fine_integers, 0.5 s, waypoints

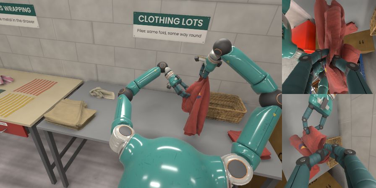R 512 -73 461, 59 15 -80, 80 1 59, 0, tips 0 -7 144, 12 -4 143, -12 5 147. L 515 -16 311, -33 -80 -51, 90 -42 7, 0, tips 0 6 147, 12 -6 147, -12 -5 148. Base. Camera -399 9 828, 82 24 -52, 31 -95 4
51158,-7326,46135,18471,19574,7662,0,0,-747,14438,1152,-399,14289,-1151,470,14744,51468,-1622,31080,19749,11982,-10685,0,0,580,14657,1152,-623,14732,-1151,-482,14769,0,0,0

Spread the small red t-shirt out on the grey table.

51520,-7681,45580,19112,20233,8976,0,0,1595,13041,1152,-1651,13566,-1151,-1750,13540,51968,1778,33663,19517,13730,-6770,0,0,-2325,12807,1152,1558,13570,-1151,1888,13478,-6,18,0
